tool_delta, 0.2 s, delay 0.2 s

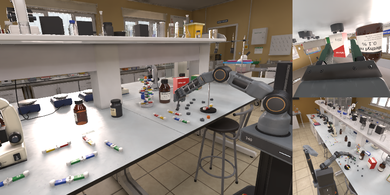R 261 409 1398, 9 50 86, -99 -1 11, 50. Base. Camera 1369, -1 26 97, 100 5 0

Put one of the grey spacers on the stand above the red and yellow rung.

R523501514500500500500 B500500500
